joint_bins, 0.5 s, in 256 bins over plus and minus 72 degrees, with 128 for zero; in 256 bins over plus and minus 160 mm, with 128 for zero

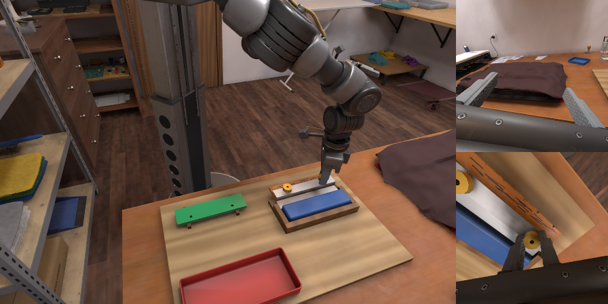R joints 60 1 -106 45 -57 -10 -61, 529 -99 820, 0 0 -100, -28 96 0, 24. L joints 1 -6 45 83 -65 -4 148, 529 296 968, 93 -36 -7, -36 -86 -37, 110. Torso joints 945. Base. Camera 580 -706 1364, -42 65 -64, 84 54 0

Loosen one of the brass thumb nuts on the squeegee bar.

138 124 95 137 144 147 61 91 128 128 128 129 128 128 128 255 127 128 128 128
